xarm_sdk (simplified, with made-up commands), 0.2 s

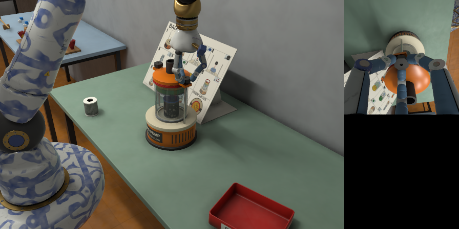R 531 101 254, 0 0 -100, -83 56 0, 23, tips 0 -20 146, 17 9 146, -16 10 146. Base. Camera 86 -644 665, 40 75 -53, 88 -47 0
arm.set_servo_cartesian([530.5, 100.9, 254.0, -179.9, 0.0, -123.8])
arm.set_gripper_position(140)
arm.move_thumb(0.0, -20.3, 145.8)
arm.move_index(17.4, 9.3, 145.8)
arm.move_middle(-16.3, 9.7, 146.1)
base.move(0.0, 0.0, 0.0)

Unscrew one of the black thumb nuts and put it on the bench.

arm.set_servo_cartesian([530.7, 102.3, 253.8, -179.9, 0.0, -96.3])
arm.set_gripper_position(50)
arm.move_thumb(0.0, -13.3, 142.8)
arm.move_index(7.4, 4.3, 141.8)
arm.move_middle(-6.3, 3.7, 141.1)
base.move(0.1, 0.1, 0.0)
